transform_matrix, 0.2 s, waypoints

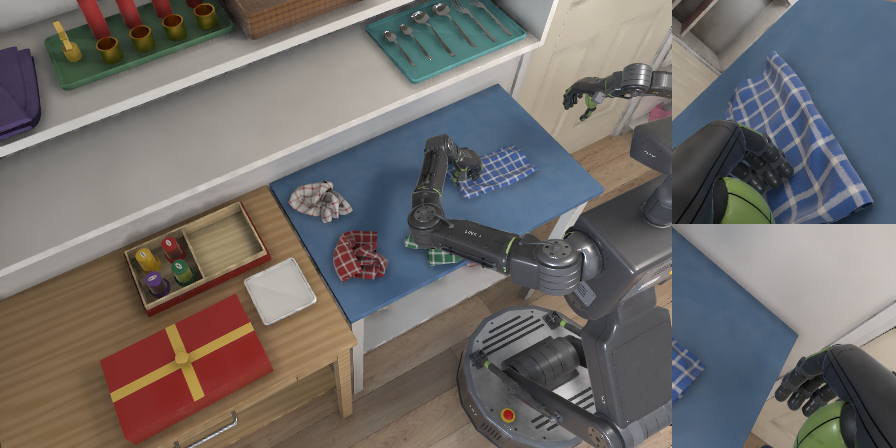R 467 -244 1004, 1 1 -100, 100 10 1, 40, tips 15 19 124, 21 74 125, 4 75 126, -12 75 122, -28 77 109. L 514 70 816, 0 -3 -100, 6 100 -3, 43, tips 15 -15 125, 21 -74 125, 4 -73 126, -13 -73 122, -27 -77 109. Base. Camera -269 856 2206, 50 -21 -84, -45 -89 -4
right matrix: -0.098 0.995 0.005 0.467 0.995 0.097 0.006 -0.244 0.005 0.006 -1.000 1.004; gripper: 0.040; thumb: 0.015 0.019 0.124; index: 0.021 0.074 0.125; middle: 0.004 0.075 0.126; ring: -0.012 0.075 0.122; little: -0.028 0.077 0.109
left matrix: -0.998 0.059 -0.002 0.514 0.059 0.998 -0.029 0.070 0.000 -0.029 -1.000 0.816; gripper: 0.043; thumb: 0.015 -0.015 0.125; index: 0.021 -0.074 0.125; middle: 0.004 -0.073 0.126; ring: -0.013 -0.073 0.122; little: -0.027 -0.077 0.109
base: 0.000 0.000 0.000

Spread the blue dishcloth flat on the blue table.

right matrix: -0.097 0.995 0.006 0.467 0.995 0.097 0.006 -0.244 0.005 0.006 -1.000 1.004; ring: -0.013 0.075 0.121
left matrix: -0.998 0.060 -0.003 0.513 0.060 0.998 -0.033 0.068 0.001 -0.033 -0.999 0.814; gripper: 0.024; thumb: 0.015 -0.021 0.125; index: 0.021 -0.070 0.126; middle: 0.004 -0.067 0.126; ring: -0.013 -0.068 0.122; little: -0.027 -0.074 0.109
